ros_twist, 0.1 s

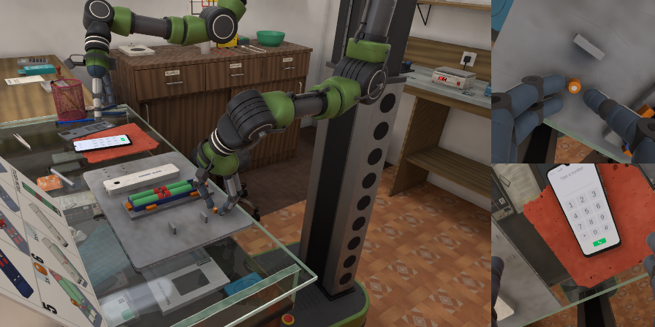R 671 -162 134, 3 1 -100, -29 -96 -2, 126, tips 0 -75 146, 12 74 147, -12 74 147. L 502 258 25, 0 0 -100, 61 -79 0, 16, tips 0 18 145, 12 -16 146, -12 -16 147. Base. Camera 762 871 488, -41 -78 -47, -89 45 5

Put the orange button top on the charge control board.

right_twist: {linear: {x: 0.000, y: 0.000, z: 0.000}, angular: {x: 0.00, y: 0.00, z: 0.00}}
right_gripper: {position: 0.126}
right_thumb: {thumb_x: 0.000, thumb_y: 0.000, thumb_z: 0.000}
right_index: {index_x: 0.000, index_y: 0.000, index_z: 0.000}
right_middle: {middle_x: 0.000, middle_y: 0.000, middle_z: 0.000}
left_twist: {linear: {x: 0.000, y: 0.000, z: 0.000}, angular: {x: 0.00, y: 0.00, z: 0.00}}
left_gripper: {position: 0.015}
left_thumb: {thumb_x: 0.000, thumb_y: -0.017, thumb_z: -0.001}
left_index: {index_x: 0.000, index_y: 0.019, index_z: 0.005}
left_middle: {middle_x: 0.000, middle_y: 0.015, middle_z: 0.004}
cmd_vel: {linear: {x: 0.000, y: 0.000}, angular: {z: 0.00}}
